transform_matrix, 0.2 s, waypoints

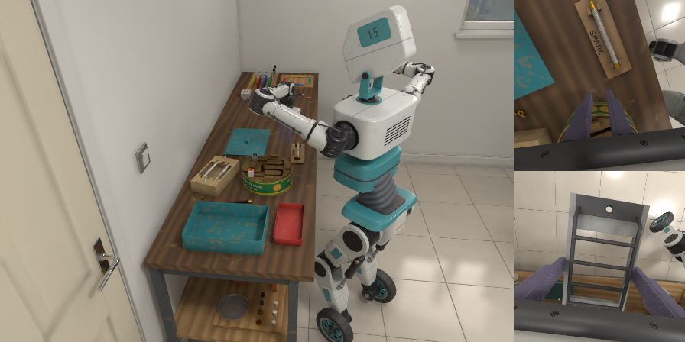R 418 -523 157, 0 0 -100, -58 81 0, 120. L 456 64 139, 0 0 -100, -91 -42 0, 24. Base. Camera -679 1252 1025, 63 -55 -54, -67 -74 -3
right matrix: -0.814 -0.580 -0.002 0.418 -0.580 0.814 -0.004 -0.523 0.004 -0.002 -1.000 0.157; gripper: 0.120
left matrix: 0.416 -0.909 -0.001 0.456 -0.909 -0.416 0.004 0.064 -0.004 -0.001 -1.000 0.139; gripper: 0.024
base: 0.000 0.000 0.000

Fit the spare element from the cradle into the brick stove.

right matrix: -0.815 -0.580 0.000 0.418 -0.580 0.815 -0.003 -0.523 0.001 -0.002 -1.000 0.160; gripper: 0.110
left matrix: 0.539 -0.843 0.004 0.465 -0.843 -0.539 -0.003 0.015 0.004 -0.001 -1.000 0.139
